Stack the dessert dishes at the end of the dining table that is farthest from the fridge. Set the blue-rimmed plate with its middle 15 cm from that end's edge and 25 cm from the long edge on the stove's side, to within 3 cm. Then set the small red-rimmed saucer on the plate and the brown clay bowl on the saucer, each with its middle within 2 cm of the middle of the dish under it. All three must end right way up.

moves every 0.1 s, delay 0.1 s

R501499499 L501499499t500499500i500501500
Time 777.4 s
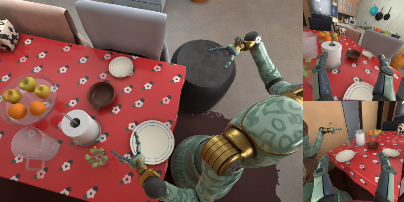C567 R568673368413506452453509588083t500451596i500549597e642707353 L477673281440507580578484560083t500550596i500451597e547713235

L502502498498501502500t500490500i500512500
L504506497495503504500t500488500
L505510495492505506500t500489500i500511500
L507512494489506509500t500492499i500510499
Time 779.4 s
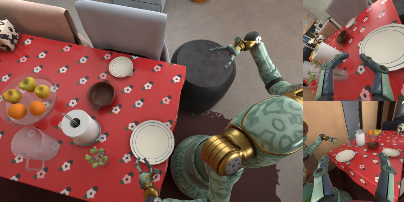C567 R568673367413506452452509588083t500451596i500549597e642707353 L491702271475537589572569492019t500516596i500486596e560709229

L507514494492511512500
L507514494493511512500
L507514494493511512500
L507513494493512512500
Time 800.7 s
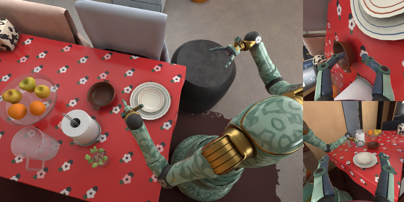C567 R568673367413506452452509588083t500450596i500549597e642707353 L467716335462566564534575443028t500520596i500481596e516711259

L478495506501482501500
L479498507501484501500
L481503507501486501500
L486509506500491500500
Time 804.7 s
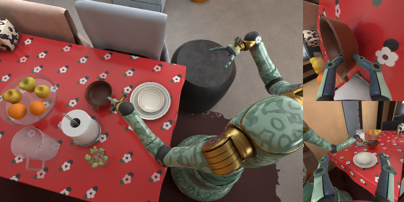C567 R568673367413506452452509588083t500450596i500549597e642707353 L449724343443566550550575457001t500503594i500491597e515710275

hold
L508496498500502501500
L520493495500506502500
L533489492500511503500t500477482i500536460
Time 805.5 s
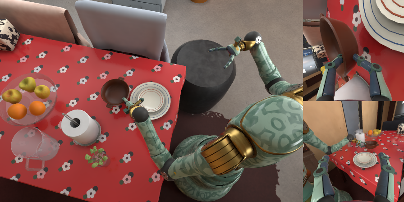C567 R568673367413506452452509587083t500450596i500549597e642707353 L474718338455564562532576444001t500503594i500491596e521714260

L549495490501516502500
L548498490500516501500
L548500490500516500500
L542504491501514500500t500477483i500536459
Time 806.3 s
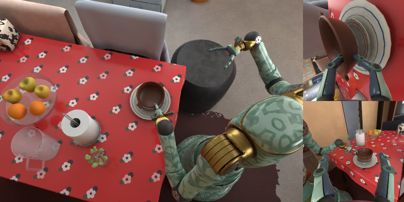C567 R568673367413506452452509587083t500450596i500549597e642707353 L505723333479564574510577437001t500503594i500492596e532713243

L501507499
L500503499
hold
hold
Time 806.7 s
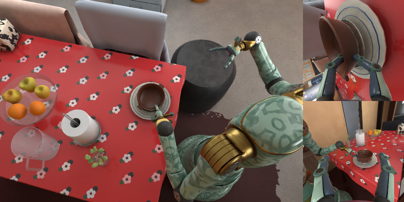C567 R568673368413506452452509588083t500450596i500549597e642707353 L505725333479564574510577436001t500503594i500492596e533713242

hold
L501499499t500487493i500525483
Lt500499500i500501500
Lt500502500i500498500
L500499499500500500500t500504500i500496500
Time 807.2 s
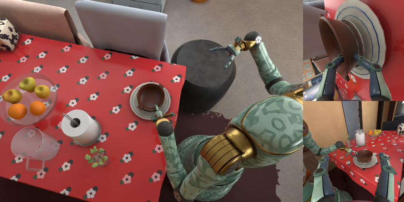C567 R568673367413506452452509588083t500450596i500549597e642707353 L505725333479564574510577437004t500505595i500490597e533713242

Lt500512500i500490499
Lt500521501i500483499
Lt500518501i500487499
Lt500510501i500492500
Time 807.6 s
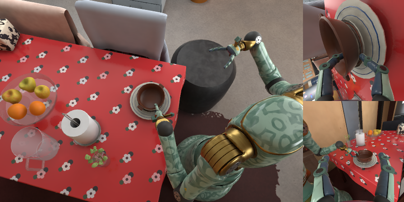C567 R568673368413506452452509588083t500450596i500549597e642707353 L504725333479564574510577437035t500523596i500477597e533713242

Li500498500
hold
L501496498
L502491497
L502485494
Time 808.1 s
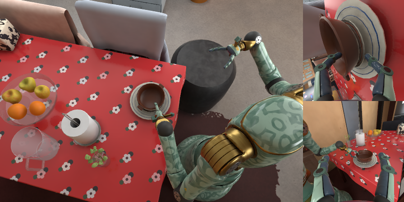C567 R568673368413506452452509588083t500450596i500549597e642707353 L505724332479564574510577436039t500525596i500475597e532713242

L502479491
L499474487501500500500
L493469484502500500500
L484466481504500501500e488488488
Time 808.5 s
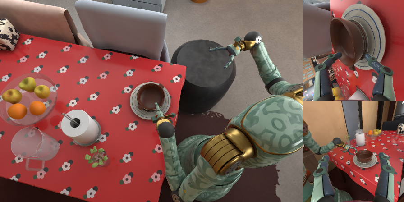C567 R568673368413506452452509587083t500450596i500549597e642707353 L504715328479563575510577437039t500525596i500475597e528710238

L475466480506500502500
L473470481506500502500
L476475485506500501500
L483483490504500501500
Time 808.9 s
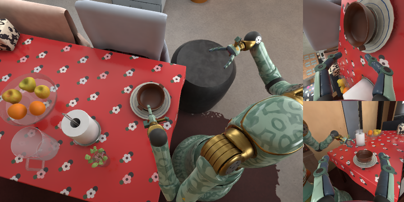C567 R568673367413506452452509587083t500450596i500549597e642707353 L495702321478558579508582443039t500525596i500475597e525705233

L493491495
hold
hold
hold
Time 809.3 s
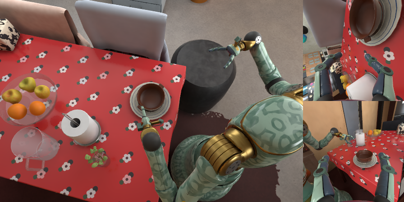C567 R568673367413506452452509588083t500450596i500549597e642707353 L491698318477555581507584445039t500525596i500475597e523703232

hold
hold
hold
hold
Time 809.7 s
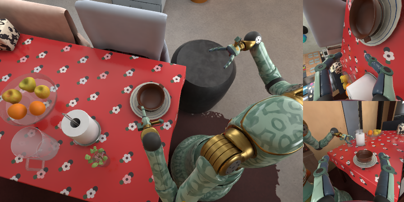C567 R568673367413506452452509587083t500450596i500549597e642707353 L491698318477555581507584445039t500525596i500475597e523703232

hold
hold
hold
hold
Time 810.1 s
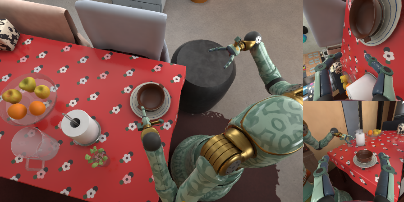C567 R568673367413506452452509588083t500450596i500549597e642707353 L491698318477555581507584445039t500525596i500475597e523703232

done
